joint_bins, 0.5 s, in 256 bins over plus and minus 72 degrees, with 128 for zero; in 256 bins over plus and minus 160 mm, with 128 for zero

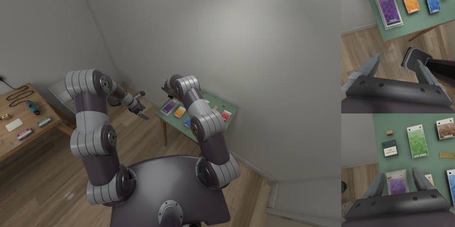R joints -15 52 16 66 -44 38 -86, 629 -137 83, 35 -35 -87, -71 -71 0, 75. L joints 2 40 5 102 43 40 69, 481 109 112, 2 -43 -90, -96 -26 10, 94. Torso joints 716. Base. Camera 15 -8 761, 56 -7 -83, -13 -99 0

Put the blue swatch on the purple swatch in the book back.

140 94 157 160 92 106 160 203 128 128 128 128 128 128 128 255 128 128 128 128
